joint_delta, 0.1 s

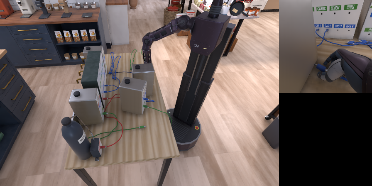R joints 26 60 -119 70 -61 -57 -134, 292 -415 870, 52 39 -76, 63 -78 3, 15, tips 16 21 104, 13 59 105, 6 37 62, -8 34 56, -18 32 50. Torso joints 912. Base. Camera 1104 259 1830, -55 -44 -71, -62 78 0

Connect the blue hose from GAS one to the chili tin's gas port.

R498494500492501502502485t496504500i499497500m500500500r500500500l501501500 B500500500
